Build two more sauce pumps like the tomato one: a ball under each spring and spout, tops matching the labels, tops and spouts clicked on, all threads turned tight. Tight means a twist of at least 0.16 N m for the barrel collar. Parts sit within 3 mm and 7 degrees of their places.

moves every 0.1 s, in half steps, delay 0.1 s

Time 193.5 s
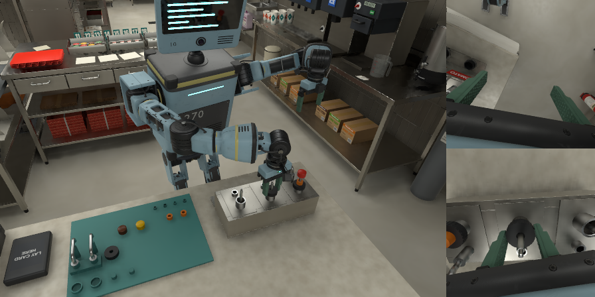C537 R548695441500600500413500450045e471641450 L596656531500600500585500553110e605627604

hold
hold
R500506500
R500508500500508500500e500496500
R500508500500544500500e500496500
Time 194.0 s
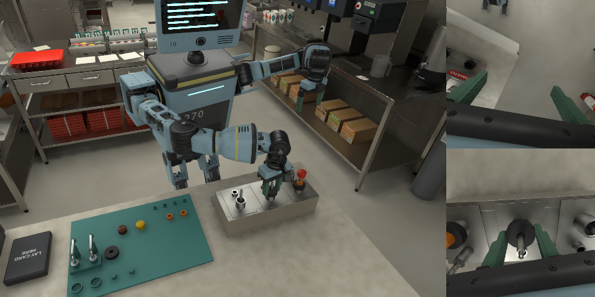C537 R548695441500600500412500452045e471640450 L596656531500600500585500553110e605627604

R500508500500584500500e501502498
R500508500500602500500e499504497
R500508500500606500500e499504497
R500508500500606500500e500502500
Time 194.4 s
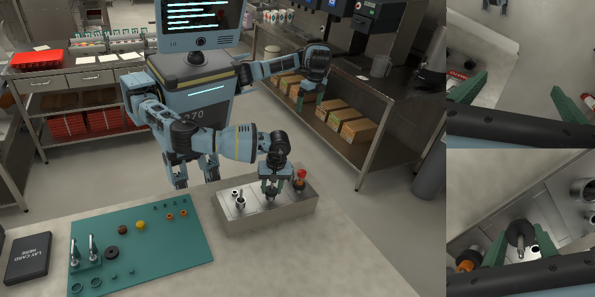C537 R548695441500600500402500519045e471640450 L596656531500600500585500553110e605627604

R500508500500606500500e500502500
R500508500500606500500e500504500
R500508500500606500500e498504499
R500508500500606500500e498504499
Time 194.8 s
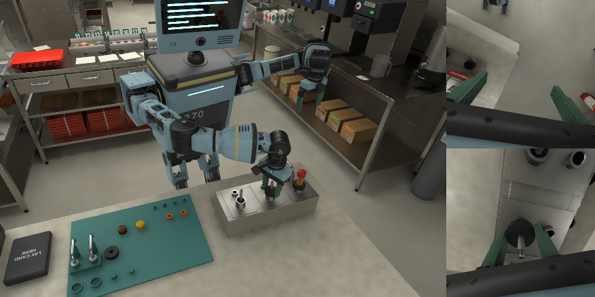C537 R548695441500600500445500583045e471640450 L596656531500600500585500553110e605627604

R500508500500606500500e498502499
R500508500500606500500
R500508500500606500500
R500508500500606500500
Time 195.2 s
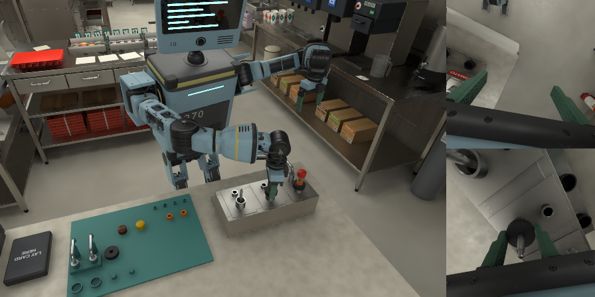C537 R548695441500600500521500598045e471640450 L596656531500600500585500553110e605627604

R500508500500606500500e498500499
R500508500500606500500e498498499
R500508500500606500500
R500508500500606500500
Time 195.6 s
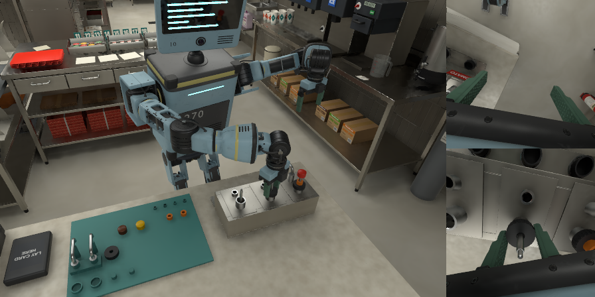C537 R548695441500600500584500554045e471640450 L596656531500600500585500553110e605627604

R500508500500606500500
R500508500500606500500e500498500
R500508500500608500500e500496500
R500508500500608500500
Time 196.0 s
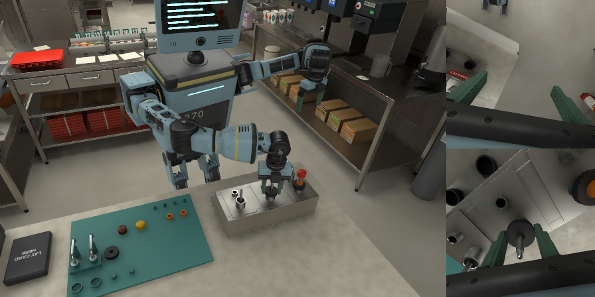C537 R548695441500600500597500477045e471639450 L596656531500600500585500553110e605627604

R500508500500606500500
R500508500500606500500
R500508500500598500500e500498500
R500508500500562500500e500496500
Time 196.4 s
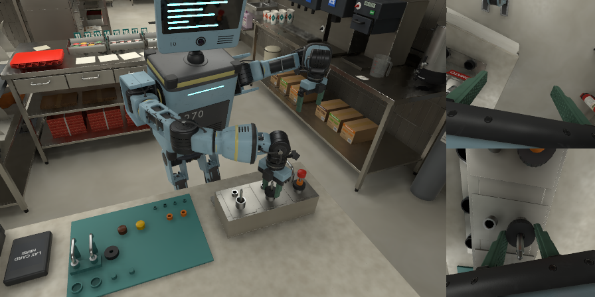C537 R548695441500600500554500416045e471639450 L596656531500600500585500553110e605627604

Re501502498
hold
hold
R501500498
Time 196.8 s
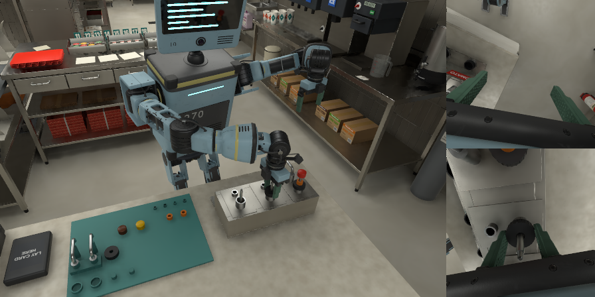C537 R548695441500600500545500411045e471639450 L596656531500600500585500553110e605627604

hold
hold
hold
R500500500
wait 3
R500500500500500500511
hold
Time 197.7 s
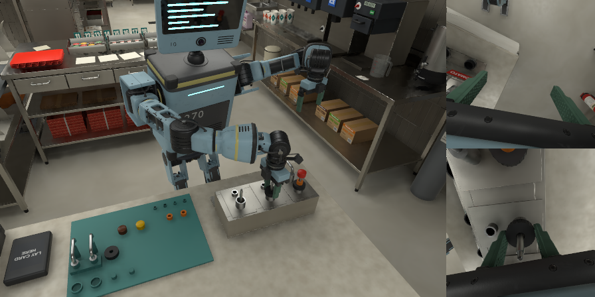C537 R548695441500600500545500411046e471639450 L596656531500600500585500553110e605627604

hold
R500504500500474500500
R500506500500432500500
R500506500500406500500
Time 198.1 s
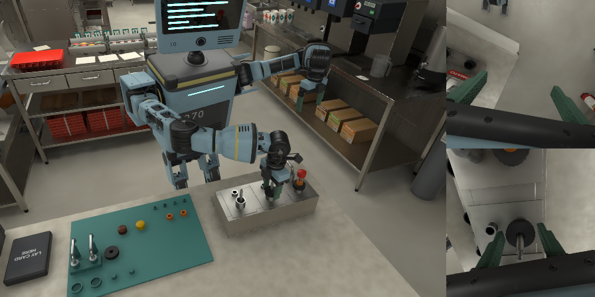C537 R548695441500600500558500419056e471640450 L596656531500600500585500553110e605627604

R500504500500398500500
R500502500499398502500e502496501
R500500500499398502500
R500500500500396500500
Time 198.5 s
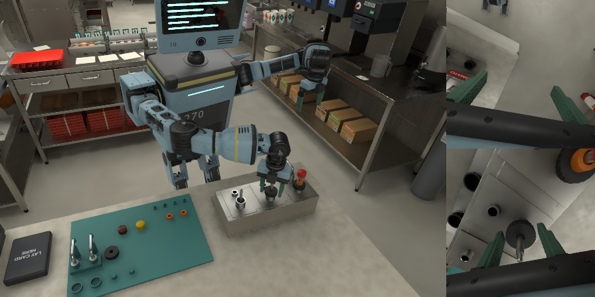C537 R548696441500600499598500481056e471640450 L596656531500600500585500553110e605627603

R500500500500396500500
R500502500500398500500e501498503
R500500500502398501500
R500500500500398500500
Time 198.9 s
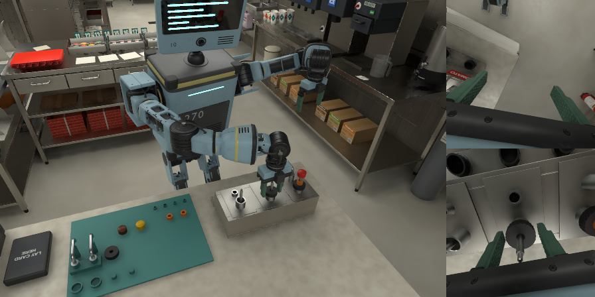C537 R548696441500600500583500556056e471640450 L596656531500600500585500553110e605627604

R500504500500398500500
R501500498500398500500e500496500
R500498500500398500500
R500500500500396500500
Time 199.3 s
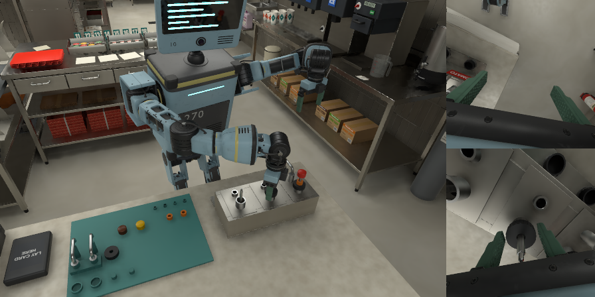C537 R548696441500600500520500598056e471640450 L596656531500600500585500553110e605627604

R500502500500396500500
R500500500500398500500e502496501
R500500500500398500500
R500500500498398499500
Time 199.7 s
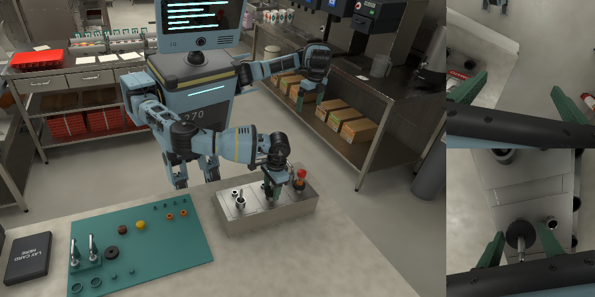C537 R548696441500600500445500583056e471640450 L596656531500600500585500553110e605627604

R499502502500398500500
R500500500500398500500e502496501
R500500500500398500500
R500498500500398500500
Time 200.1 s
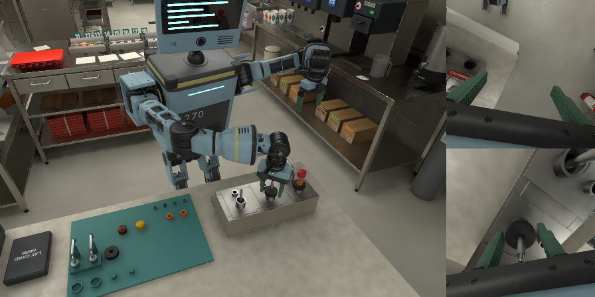C537 R548696441500600500402500521056e471640450 L596656531500600500585500553110e605627604

R500500500500396500500
R501500498500396500500
R500502500500398500500e500496500
R500502500500424500500
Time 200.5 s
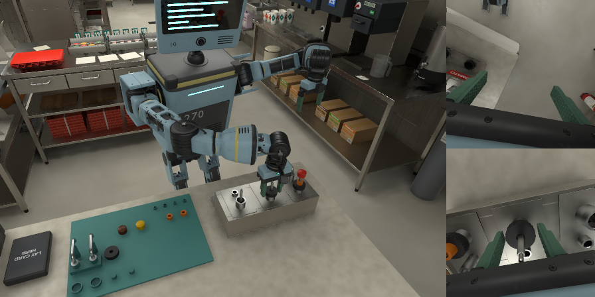C537 R548696441500600500416500446056e471641450 L596656531500600500585500553110e605627604

R500498500500466500500
hold
R500500500
R500500500500500500460
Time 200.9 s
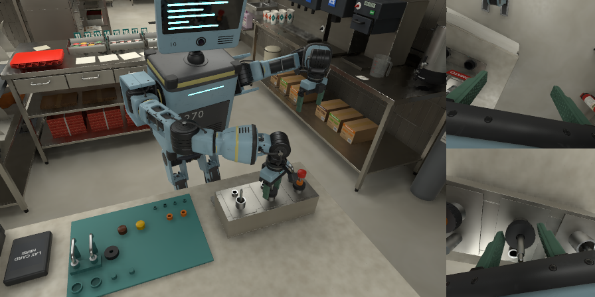C537 R548696441500600500432500427056e471641450 L596656531500600500585500553110e605627604

R500500500500500500460
R500500500500502500460
R500500500500502500490
R500500500500500500490
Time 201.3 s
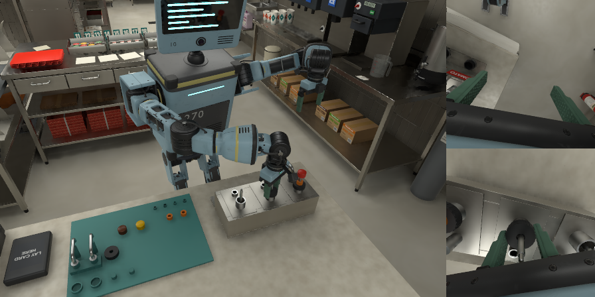C537 R548696441500600500432500427044e471641450 L596656531500600500585500553110e605627604

R500500500500526500490
R500500500498568499500
R500500500498596499500
R500500500500602500500e500496500
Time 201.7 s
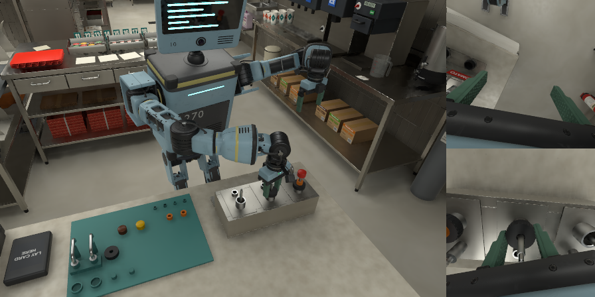C537 R548696441500600500411500454044e471641450 L596656531500600500585500553110e605627604

R500500500500602500500
R500500500500604500500
R500500500500604500500
R500500500500602500500e500496500
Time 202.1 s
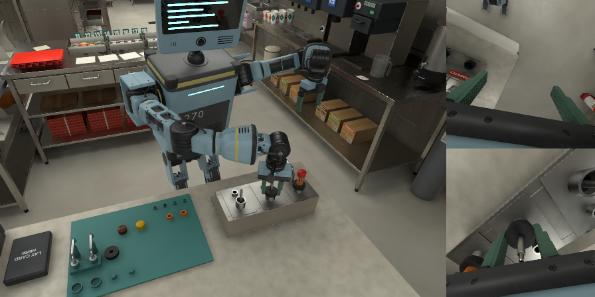C537 R548696441500600500405500530044e471641450 L596656531500600500585500553110e605627604

R500500500500602500500
R500500500500604500500
R500500500500604500500e500498500
R500500500500602500500
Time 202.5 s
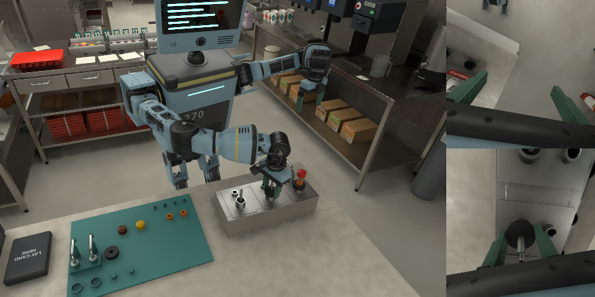C537 R548696441500600500453500588044e471641450 L596656531500600500585500553110e605627604

R500500500500602500500
R500500500500604500500e500498500
R500500500500604500500
R500500500500602500500
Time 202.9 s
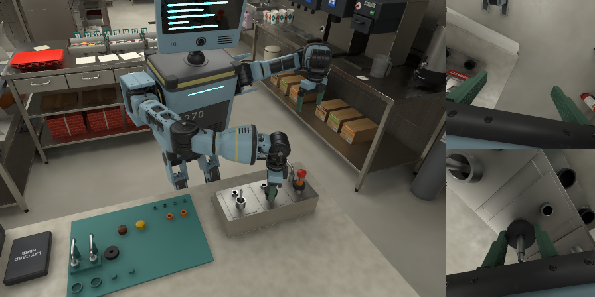C537 R548696441500600500529500596044e471640450 L596656531500600500585500553110e605627604

R500500500500602500500e500498500
R500500500500604500500
R500500500500604500500
R500500500500602500500e500498500
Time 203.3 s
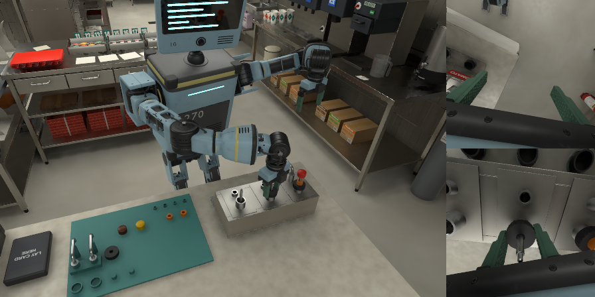C537 R548696441500600500588500548044e471641450 L596656531500600500585500553110e605627604

R500500500500602500500
R500500500500604500500
R500500500500604500500e500496500
R500500500500602500500
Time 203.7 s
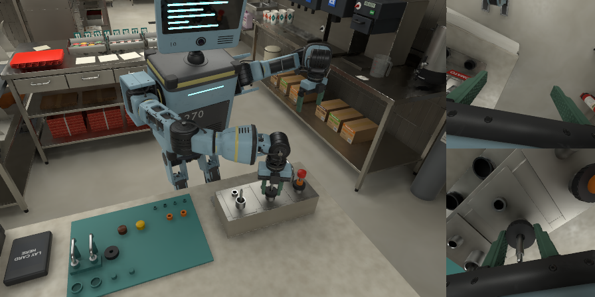C537 R548696441500600500596500472044e471640450 L596656531500600500585500553110e605627604

R500500500500602500500
R500500500500602500500
R500500500500576500500
R500500500500536500500
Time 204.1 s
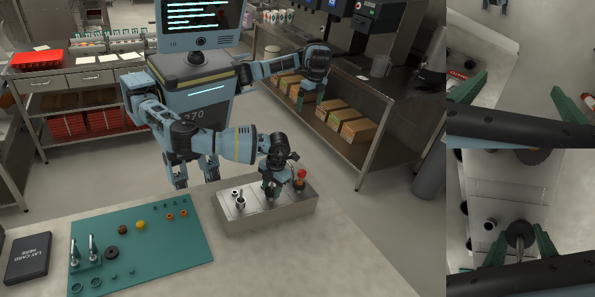C537 R548696441500600500551500414044e471641450 L596656531500600500585500553110e605627604

hold
hold
R500500500500498500512
hold
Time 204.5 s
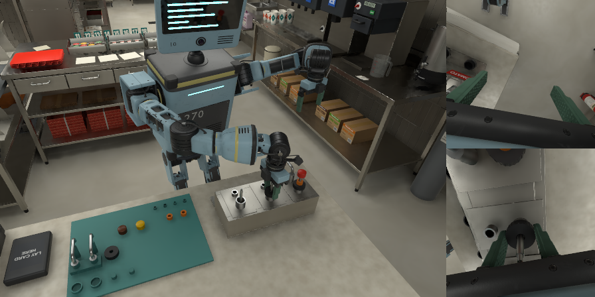C537 R548696441500600500544500410044e471641450 L596656531500600500585500553110e605627604

hold
hold
R500500500500490500500e502492501
R500500500500454500500e502492501
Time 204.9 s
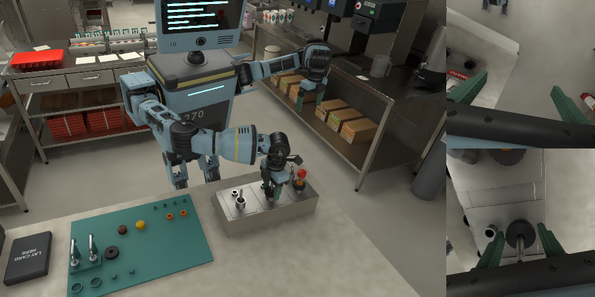C537 R548696441500600500545500411056e471640450 L596656531500600500585500553110e605627604

R500498500500416500500
R500500500500400500500
R500500500500398500500
R500500500500396500500e500498500
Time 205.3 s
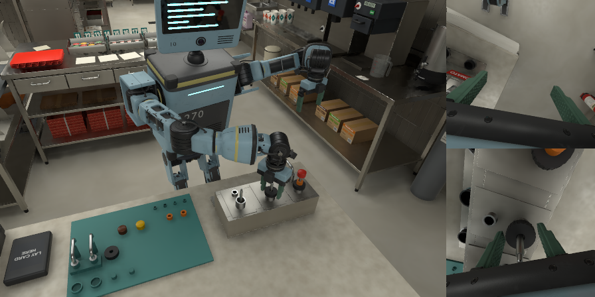C537 R548696441500600500588500453056e471641450 L596656531500600500585500553110e605627604

R500500500500396500500
R500500500500398500500
R500500500500398500500
R500500500500396500500e500496500
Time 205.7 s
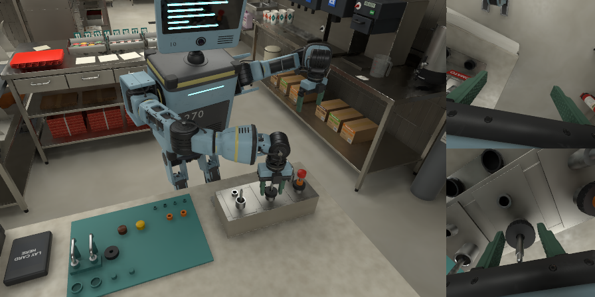C537 R548696441500600500596500529056e471641450 L596656531500600500585500553110e605627604

R500500500500396500500
R500500500500398500500
R500500500500398500500
R500500500498398499500e500496500
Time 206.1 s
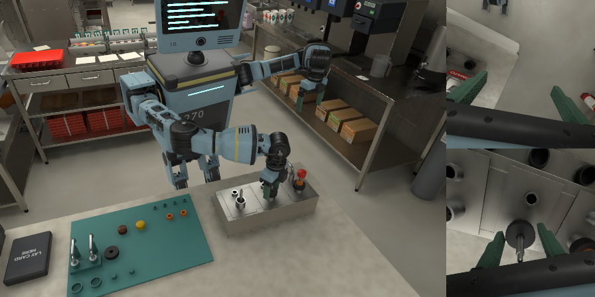C537 R548696441500600500547500588056e471641450 L596656531500600500585500553110e605627604

R500500500500396500500
R500500500499396502500
R500502500500398500500
R500500500500398500500e499496497
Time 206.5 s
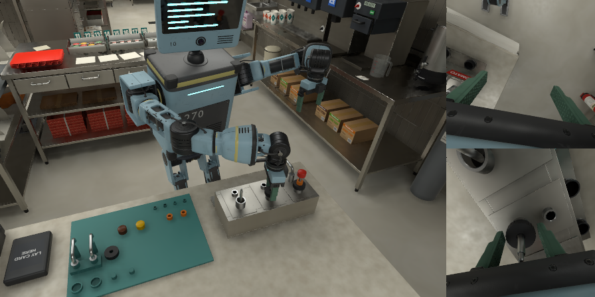C537 R548696441500600500471500596056e471641450 L596656531500600500585500553110e605627604

R500500500500398500500
R500500500500396500500
R500498500500396500500
R500500500500398500500e500496500
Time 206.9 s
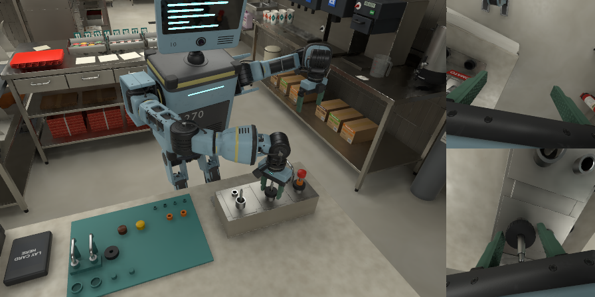C537 R548696441500600500412500547056e471641450 L596656531500600500585500553110e605627604

R500500500500398500500
R500500500500396500500
R500500500500396500500
R500500500500398500500e500498500
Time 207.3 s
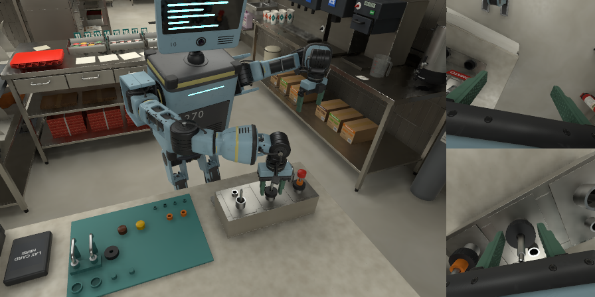C537 R548696441500600500404500472056e471641450 L596656531500600500585500553110e605627604

R500500500500408500500
R500500500500444500500
hold
hold
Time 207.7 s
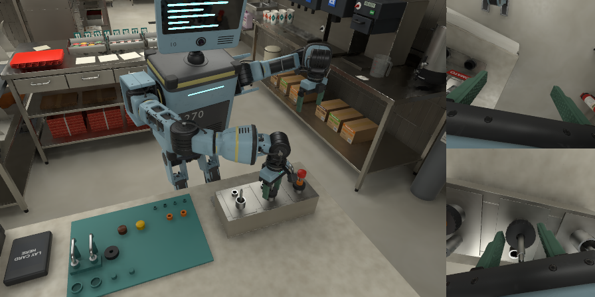C537 R548696441500600500432500426056e471641450 L596656531500600500585500553110e605627604

R500500500500500500460
R500500500500500500460
R500500500500502500460
R500500500500502500460
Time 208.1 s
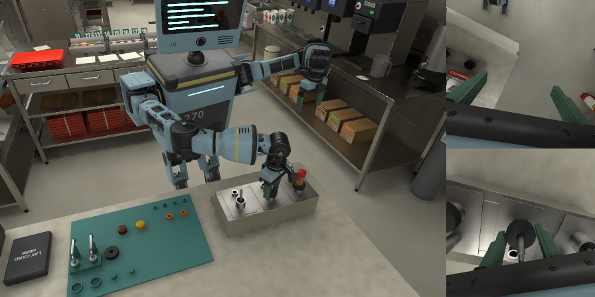C537 R548696441500600500432500426045e471641450 L596656531500600500585500553110e605627604

R500500500500500500490
R500500500500526500490
R500500500500568500490
R500500500500596500500e498496499
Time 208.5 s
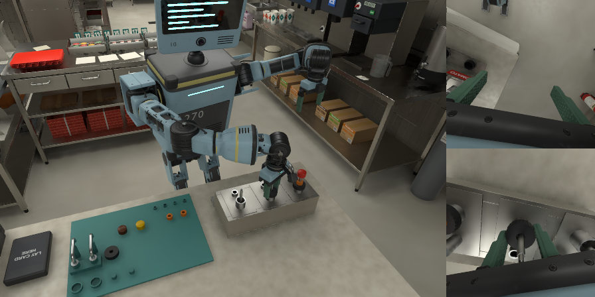C537 R548696441499600500422500438045e471641450 L596656531500600500585500553110e605627604

R500500500500602500500
R500500500500602500500
R501500498498604499500e498498499
R501500498498604499500
